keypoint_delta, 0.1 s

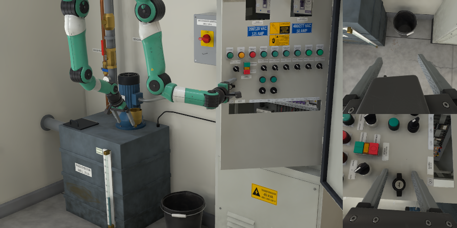R 267 563 2191, 48 1 88, -1 100 0, 52. L -258 845 2574, 25 88 41, 85 0 -52, 80. Base. Camera 1769, -1 30 95, 100 2 0

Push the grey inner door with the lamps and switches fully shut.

R493501564500498499499498501 L500500500500500500500500500 B500500500
